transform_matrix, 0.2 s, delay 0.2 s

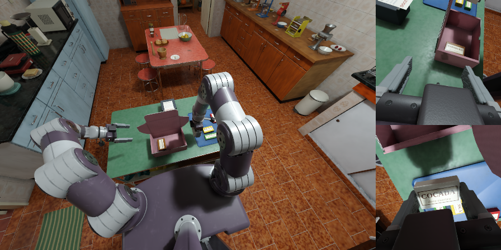R 412 -190 112, 1 0 -100, 100 -8 1, 74. L 475 235 171, 10 -81 -57, -99 -13 1, 94. Base. Camera 9 -18 851, 52 -14 -84, -26 -96 0
right matrix: 0.076 0.997 0.014 0.412 0.997 -0.076 0.003 -0.190 0.004 0.014 -1.000 0.112; gripper: 0.074
left matrix: 0.085 -0.991 0.100 0.475 -0.568 -0.130 -0.813 0.235 0.819 0.012 -0.574 0.171; gripper: 0.094
base: 0.000 0.000 0.000

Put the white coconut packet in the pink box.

right matrix: 0.036 0.999 0.000 0.412 0.999 -0.036 0.006 -0.075 0.006 0.000 -1.000 0.117; gripper: 0.071
left matrix: 0.086 -0.991 0.100 0.476 -0.568 -0.131 -0.812 0.236 0.818 0.013 -0.575 0.170
